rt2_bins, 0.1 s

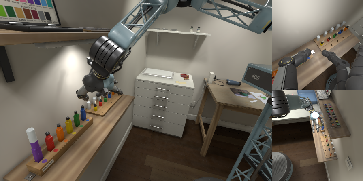R 818 -125 152, 34 -54 -77, -80 -60 6, 34, tips 0 -34 176, 30 124 157, 0 24 178, -30 124 157. Base. Camera 646 447 443, -3 -91 -41, -100 0 7

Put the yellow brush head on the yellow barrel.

0 128 126 127 128 128 128 207 128 131 127 128 127 129 128 124 127 128 126 130 128 128 128
